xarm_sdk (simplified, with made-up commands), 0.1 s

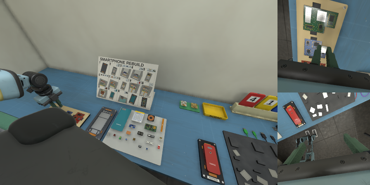R 335 -384 1141, 0 0 -100, 0 -100 0, 110. L 265 671 887, 0 0 -100, 99 16 0, 16. Base. Head 29 43. Camera 154 40 1381, 64 35 -68, 48 -88 0
right.set_servo_cartesian([335.2, -383.5, 1141.5, 179.8, -0.1, 0.0])
right.set_gripper_position(850)
left.set_servo_cartesian([265.2, 671.2, 887.1, 179.9, -0.2, 98.9])
left.set_gripper_position(120)
base.move(0.0, 0.0, 0.0)
head.move(28.6, 43.0)

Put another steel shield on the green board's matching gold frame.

right.set_servo_cartesian([334.8, -384.0, 1141.4, 179.8, -0.1, 0.0])
left.set_servo_cartesian([265.0, 670.8, 887.4, 179.9, -0.3, 98.9])
left.set_gripper_position(90)
base.move(-2.6, 15.2, 0.7)
